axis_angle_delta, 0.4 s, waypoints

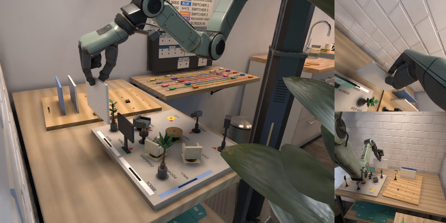R 448 576 214, 25 -10 -96, 66 75 9, 0, tips 20 45 148, 22 66 150, 8 54 75, -14 51 67. Base. Camera 60 1111 397, 27 -88 -40, -95 -32 5

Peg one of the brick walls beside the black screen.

position: -3.4 1.2 -6.2; rotation: -0.01 0.00 1.00 1.0; thumb: 0.1 0.9 -0.3; index: 0.1 -0.9 -0.3; middle: 0.0 0.0 0.0; ring: 0.0 0.0 0.0
base: 0.0 0.0 0.0
